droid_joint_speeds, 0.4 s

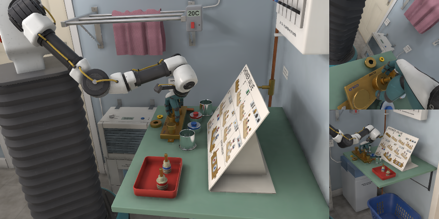R joints 29 30 70 65 -102 -88, 462 -364 62, 1 0 -100, 7 100 0, 54, tips 15 12 125, 24 81 125, 6 81 125, -10 40 66, -21 39 60. Torso joints 448. Base. Camera 10 -1321 592, 36 83 -43, 90 -42 -7

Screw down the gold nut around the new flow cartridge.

[0.00, 0.00, -0.01, 0.00, 0.00, 0.00, 0.53, 0.000, 0.011, 0.000, 0.000, -0.011, 0.000, 0.000, -0.013, 0.000, 0.000, 0.000, 0.000, 0.000, 0.000, 0.000, 0.000, 0.000, 0.000, 0.000]
